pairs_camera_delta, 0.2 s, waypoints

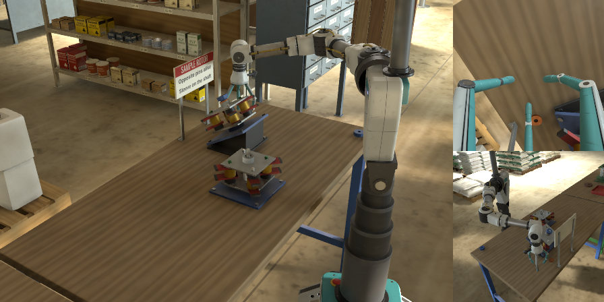R 57 -174 2321, 1 88 48, 5 47 -88, 73, tips 0 -42 195, 37 22 195, -37 22 195. Base. Camera 988, -1 -88 -48

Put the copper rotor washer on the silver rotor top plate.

position x=-17 y=+10 z=-14 grip=+10 thumb thumb_x=+0 thumb_y=-6 thumb_z=+5 index index_x=+4 index_y=+2 index_z=+5 middle middle_x=-5 middle_y=+2 middle_z=+5 | base forward=+0 left=+0 turn_left=+0.0
